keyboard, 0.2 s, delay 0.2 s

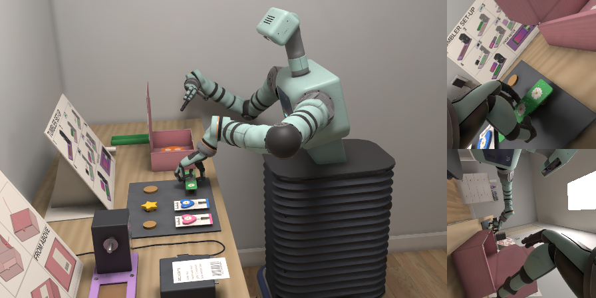R -166 543 1929, -42 60 -68, 29 -62 -73, 81, tips 13 -10 103, 18 89 104, 3 90 105. L -120 666 1454, 0 100 0, 99 0 12, 18, tips 14 -18 90, 14 -60 91, 6 -37 55. Base. Camera 690, -1 36 93, 100 3 0

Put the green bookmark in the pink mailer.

L> r3 x15
